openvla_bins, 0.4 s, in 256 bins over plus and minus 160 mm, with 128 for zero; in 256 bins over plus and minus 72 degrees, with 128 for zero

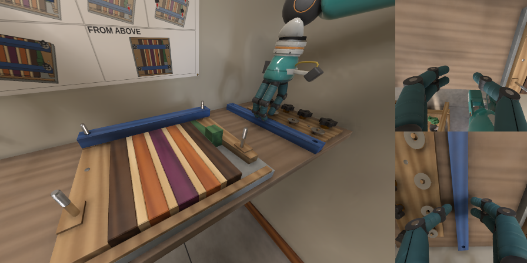R 206 -57 391, -3 84 54, -84 27 -47, 35, tips 0 -26 145, 12 25 147, -12 25 147. L -351 42 80, 0 83 56, 89 -26 38, 44, tips 0 31 145, 12 -30 147, -12 -30 146. Base. Head -22 33. Camera 210, 0 -84 -55

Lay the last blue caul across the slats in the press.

129 140 134 128 128 129 70 128 128 128 128 128 128 128 128 128 128 128 128 128 128 128 89 128 128 128 128 128 128 128 128 128 128 128 128 128 128
